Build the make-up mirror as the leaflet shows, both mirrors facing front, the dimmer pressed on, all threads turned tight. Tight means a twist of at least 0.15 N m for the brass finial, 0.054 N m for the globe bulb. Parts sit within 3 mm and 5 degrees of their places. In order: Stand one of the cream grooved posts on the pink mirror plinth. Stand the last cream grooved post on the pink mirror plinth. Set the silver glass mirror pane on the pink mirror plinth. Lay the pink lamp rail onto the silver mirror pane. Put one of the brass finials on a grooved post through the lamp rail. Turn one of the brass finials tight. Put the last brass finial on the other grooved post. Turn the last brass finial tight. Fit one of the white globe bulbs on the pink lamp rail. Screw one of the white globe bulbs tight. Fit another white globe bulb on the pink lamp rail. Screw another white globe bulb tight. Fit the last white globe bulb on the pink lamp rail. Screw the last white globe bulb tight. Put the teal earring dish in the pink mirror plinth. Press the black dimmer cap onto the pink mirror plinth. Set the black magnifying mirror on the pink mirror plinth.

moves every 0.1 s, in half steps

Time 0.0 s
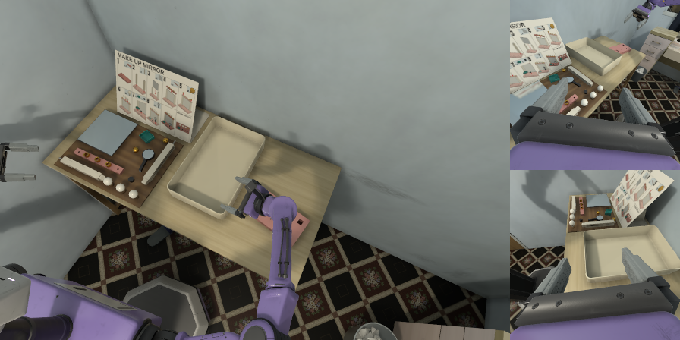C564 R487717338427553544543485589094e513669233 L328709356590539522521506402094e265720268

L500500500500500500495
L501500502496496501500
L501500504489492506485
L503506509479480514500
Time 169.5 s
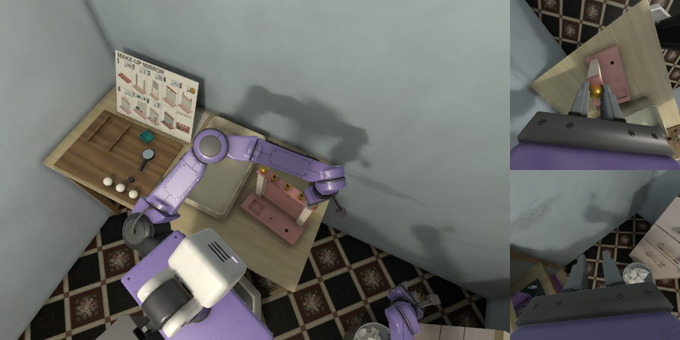C564 R643752268557571542559501419030e581692169 L558725332500600500404500472023e477659348

L500498500500614500500
L500498500500596500500
L500498500500582500500
L500498500500576500500
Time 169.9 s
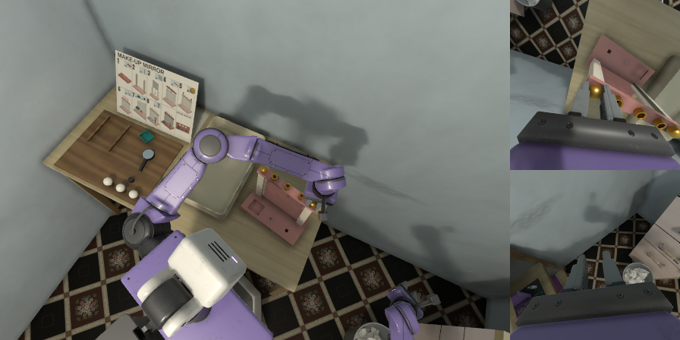C564 R643752268557571542559501419030e581692169 L558725332500600499404500529023e477660348

L500498500500570500500
L500498500501566499500
L500500500501556499500
L499500499500546500500
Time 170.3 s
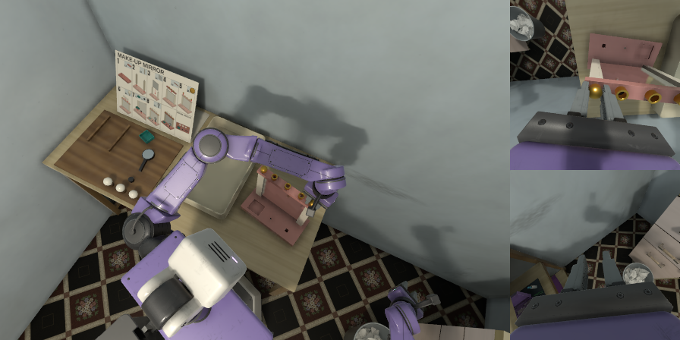C564 R643752268557571542559501419030e581692169 L558725332500600500424500565024e476660348

L499500499500530500500
hold
hold
hold
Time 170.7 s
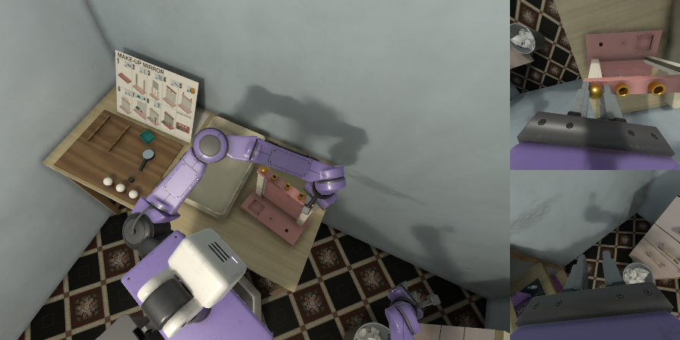C564 R643752268557571542559501419030e581692169 L558725332501600500436500577024e476660348

L500500500500502500511
hold
hold
hold
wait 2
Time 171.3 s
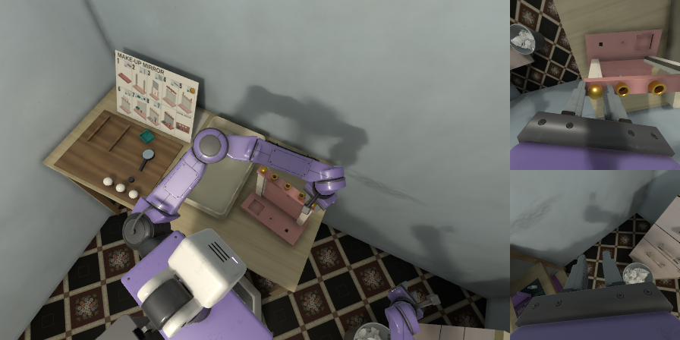C564 R643752268557571542559501419030e581692169 L558725332501600500437500577035e477660348

L500490500
L500482500500498500500
L499468501500494500500
L496458504499486496500e487476496
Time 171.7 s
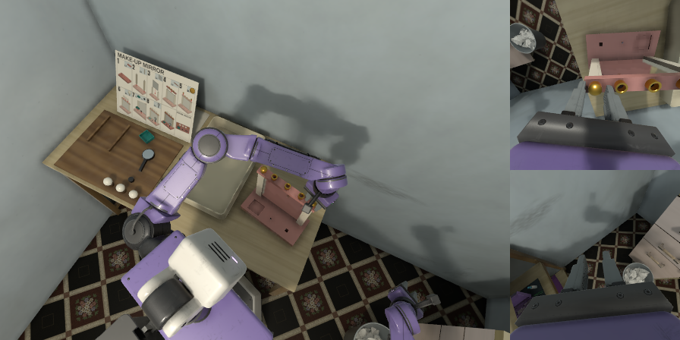C564 R643752268557571542559501419030e581692169 L559722332501600500436500577035e476659348

L493450513497472491500
L488446520496456484500
L484450527493438482500
L480452534490424476500
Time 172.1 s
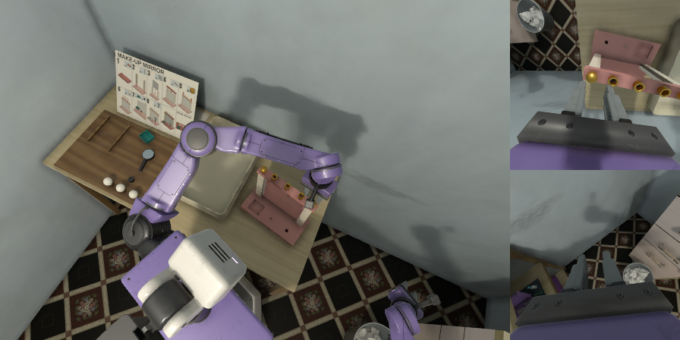C564 R643752268557571542559501419030e581692169 L556712336510599499417509554035e470654350

L477456539486416474500
L474456542482414473500
L474456542476414473500
L474454545473414473500
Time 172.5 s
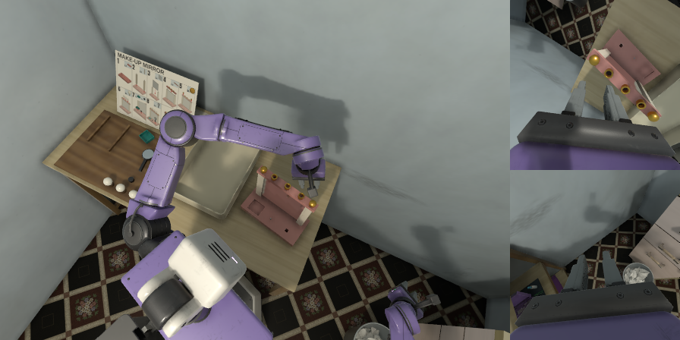C564 R643752268557571542559501419030e581692169 L553706342525597497404526511035e456654357

L474454545469414474500
L474454545466416474500
L473454544462418476500
L473454544459420475500
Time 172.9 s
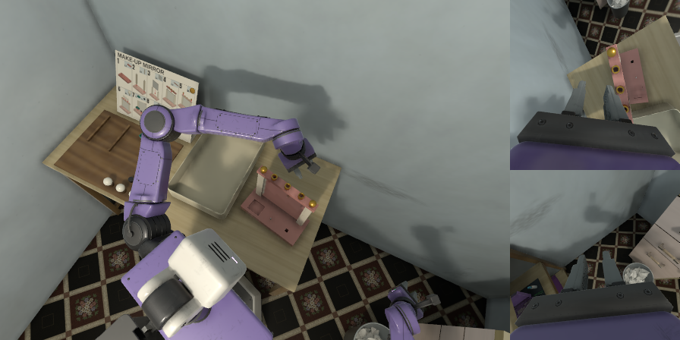C564 R643752268557571542559501419030e581692169 L548696351544590496421537451035e442656362

L473452544455422477500
L473452544452424477500
L474454542448426475500
L475456541448430475500
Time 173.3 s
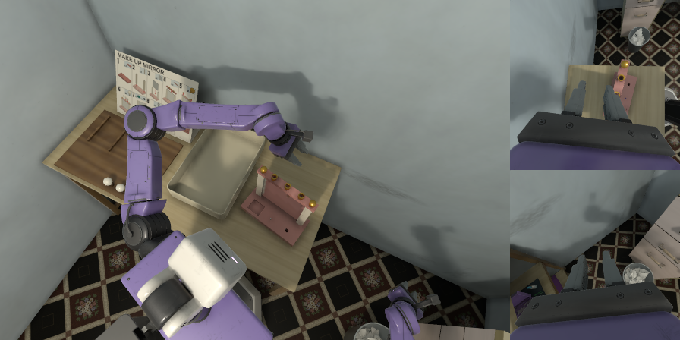C564 R643752268557571542559501419030e581692169 L543689358557582495453528416035e430660364

L478462535451436478500
L481468529456446481500
L487476521465460487500
L493484515476474490500
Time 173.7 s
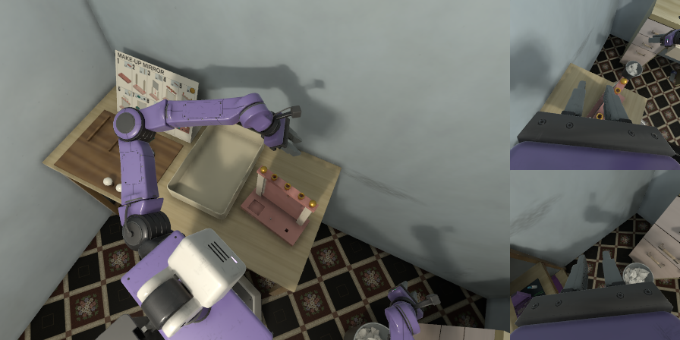C564 R643752268557571542559501419030e581692169 L540683363569573495487506401035e421664365

L497492508486486494500
hold
hold
hold
B500500501
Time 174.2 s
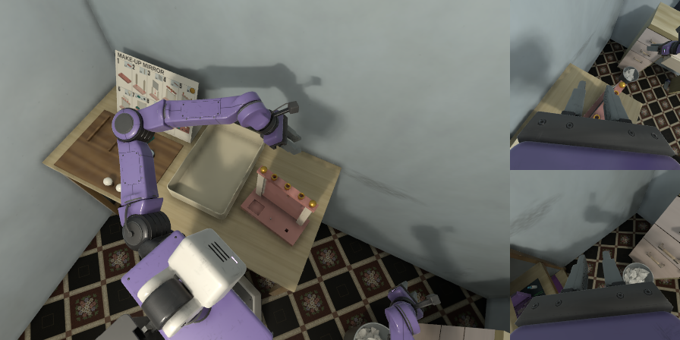C564 R643752268557571542559501419030e581692169 L540682364571571495494500400035e420665365

B498500510
B494500527
R499498501 B491500547
R496496504 L492498500 B488499561
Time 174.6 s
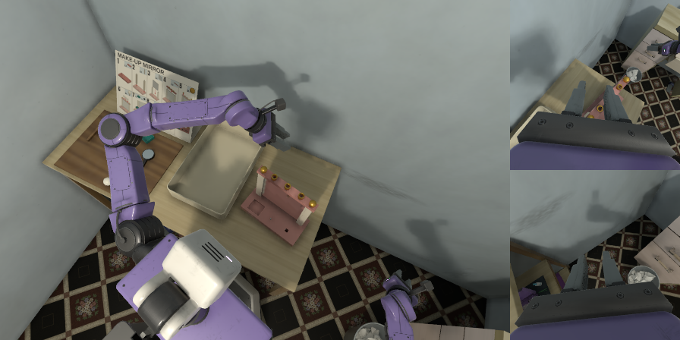C564 R640753277554571546564501423030e584692175 L531682367571571500500500400035e411665360

B487499566
B487499562
B490499550
B493500533
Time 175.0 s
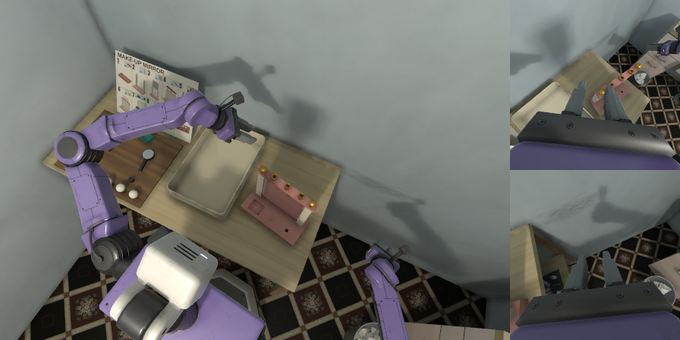C564 R627752305545571555577500436030e591692193 L502682373570570513518500402035e388665345

R503502498
R502502496 L507502501
R503502496
L503500501
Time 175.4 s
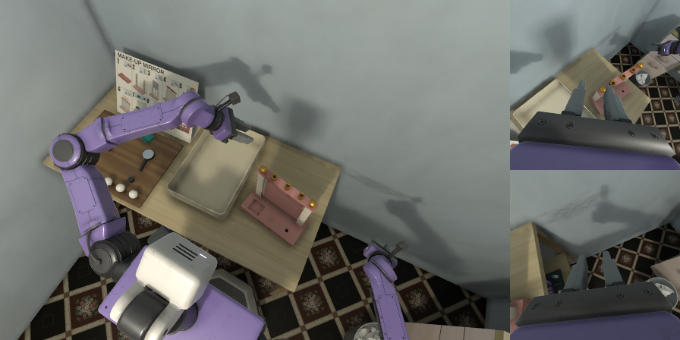C564 R626752306544571555578501437030e591692195 L502682373569571513519500402035e385665343

hold
hold
hold
hold
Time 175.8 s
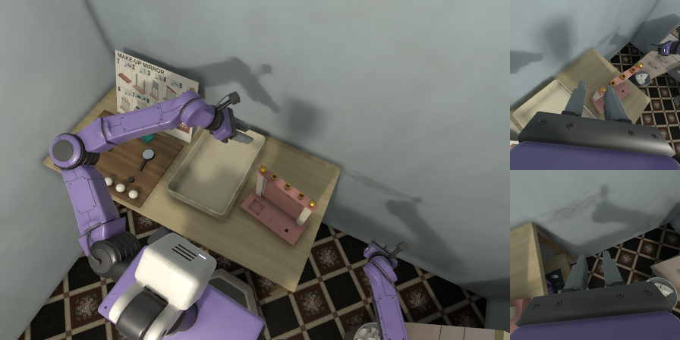C564 R626752306544571555578501437030e591692195 L502682373570571513519500402035e386665343

L488506502505502502507
L473514506514504504519
L444526511523506508500
L421538515530508513511
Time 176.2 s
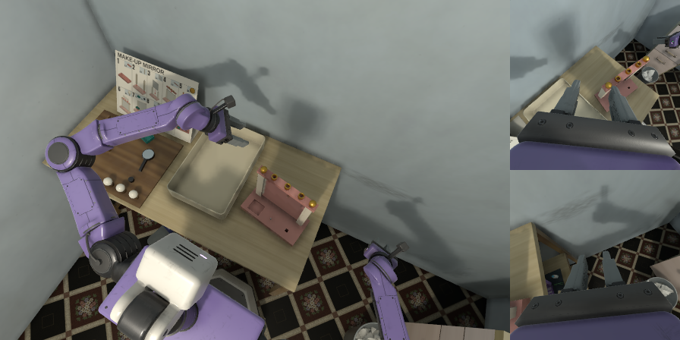C564 R626752306544571555578501437030e591692195 L496685374568571518517509402065e382666342

L395550518535508517500
L377558519537510520500
L367564516533510522500
L361566515527510524500
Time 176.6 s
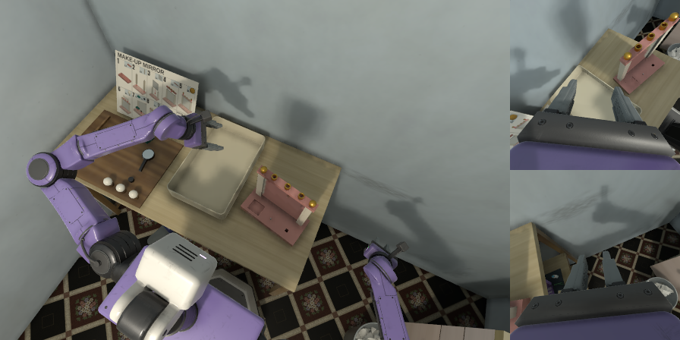C564 R626752306544571555578501437030e591692195 L475695377561573530509532406065e367675334

L361568510522510527500
L362570507516508528500
L363572502512508530500
L363574497508508530500
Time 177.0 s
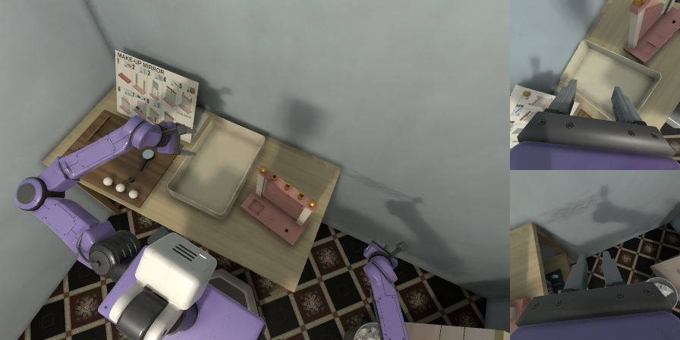C564 R626752306544571555578501437030e591692195 L450707378551579535498542409065e355689321

L363576493504510532500
L362578488502510531500
L366582482497508531500e471546413
L367584477493508532500
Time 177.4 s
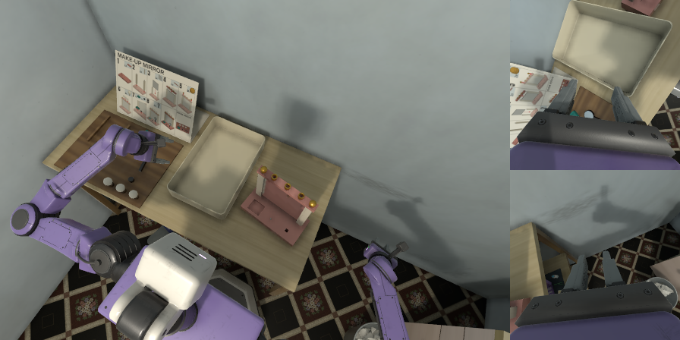C564 R626752306544571555578501437030e591692195 L427721376538586534485542410065e349702306

L369586468489510534500
L373588462487510533500
L380594455484512532500
L386598450479512532500
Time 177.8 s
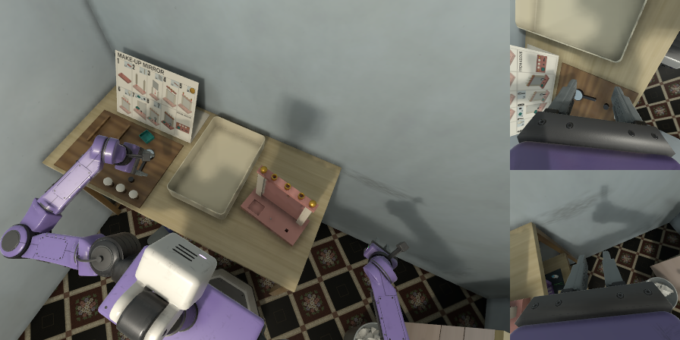C564 R626752306544571555578501437030e591692195 L405737369523594525472531409065e346705291

L392602444477512532500
L401604443474512531500
L417600446472510527500
L433588455474510524500
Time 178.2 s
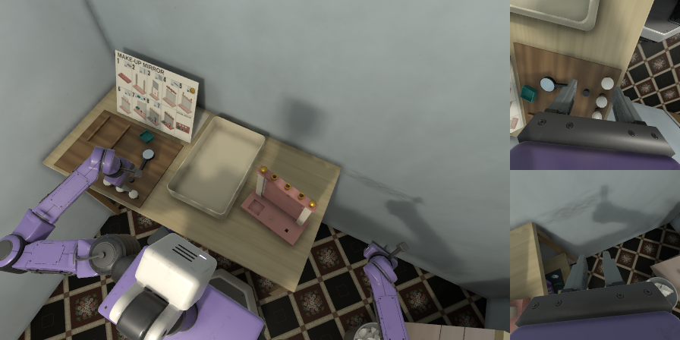C564 R626752306544571555578501437030e591692195 L390753361509599511462514408065e344702282

L452568468479508519500
L469548478485506513500
L484526488
hold
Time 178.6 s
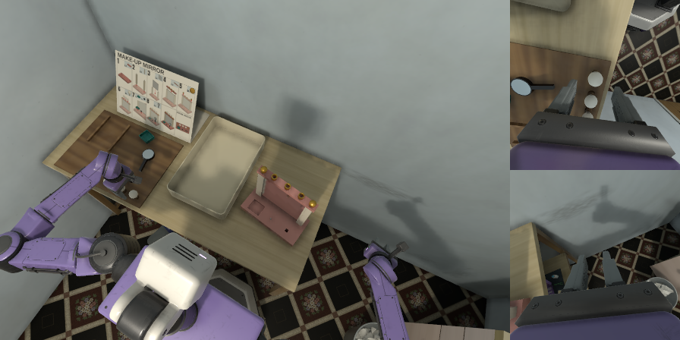C564 R626752306544571555578501437030e591692195 L383763356500600500458500409065e344699283

hold
hold
L500510500
L500522500
L500542500
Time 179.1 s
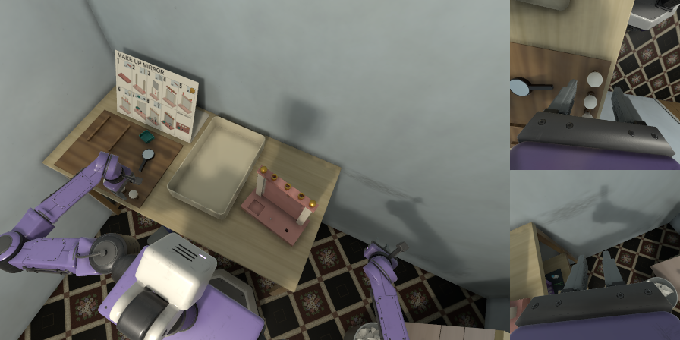C564 R626752306544571555578501437030e591692195 L383765356500600500458500409065e344699283

L500552500
L500558500
L500554500500498500500
L500544500
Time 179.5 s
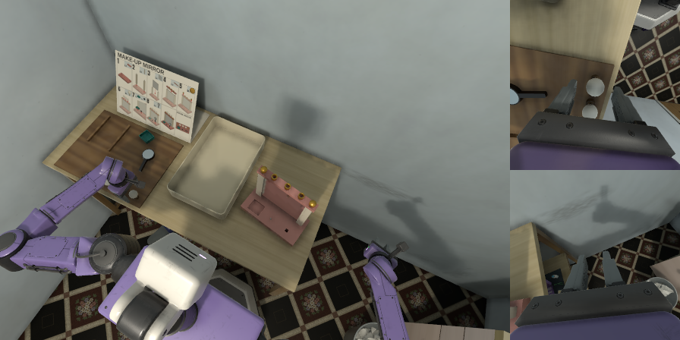C564 R626752306544571555578501437030e591692195 L383773356500600500458500409065e344700284

L500530500
hold
hold
L500500500
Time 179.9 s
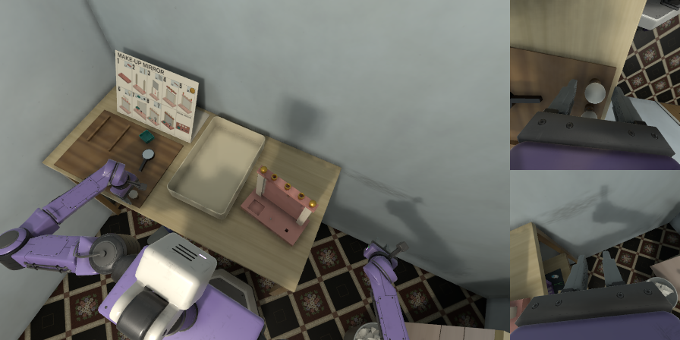C564 R626752306544571555578501437030e591692195 L383778356500600500459500409065e344701285

L500500500500500500467
hold
hold
hold
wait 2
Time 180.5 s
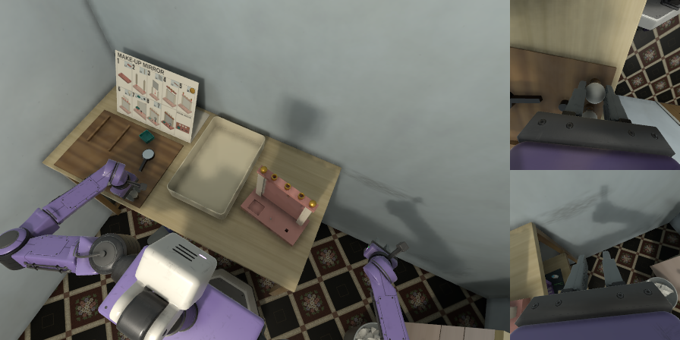C564 R626752306544571555578501437030e591692195 L383778356500600500459500409034e344701285

L500492500
L500482500
L504460502502496496500
L510438506506488494500
